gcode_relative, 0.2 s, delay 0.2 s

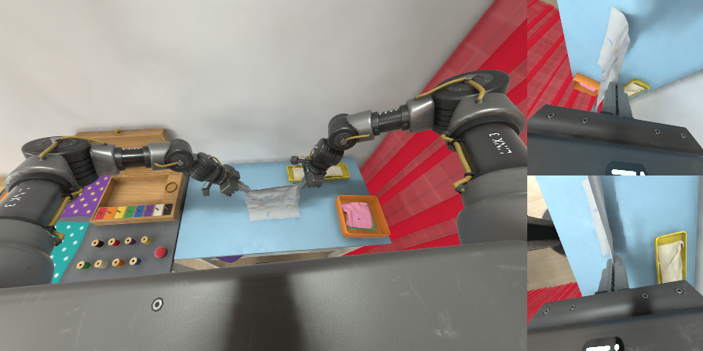R 466 -197 209, 0 21 -98, 100 -1 0, 2. L 469 37 209, -1 -61 -79, 98 15 -13, 2. Base. Head -5 57. Camera 120 -6 837, 54 -5 -84, -9 -100 0

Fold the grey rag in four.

T1 G91 G1 X0.5 Y-0.1 Z-0.4 A0.0 B0.0 C0.0 S0.3
T2 G91 G1 X0.0 Y0.0 Z0.0 A0.0 B0.0 C0.0 S0.0
